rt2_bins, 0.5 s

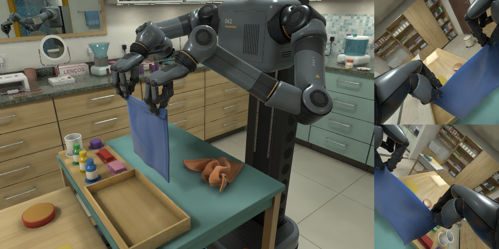R 587 -72 281, 19 3 -98, 96 19 19, 0, tips 16 35 123, 24 48 124, 6 48 125, -14 43 56. L 586 112 279, 18 -5 -98, -96 18 -19, 0, tips 15 -33 124, 24 -50 125, 6 -49 125, -14 -43 56. Base. Camera 969 755 544, -56 -73 -39, -79 61 -2

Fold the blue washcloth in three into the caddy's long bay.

0 164 195 127 131 117 135 255 128 128 128 128 128 128 128 128 128 128 128 128 165 194 126 126 118 131 255 128 128 128 128 128 128 128 128 128 128 128 128 128 128 128
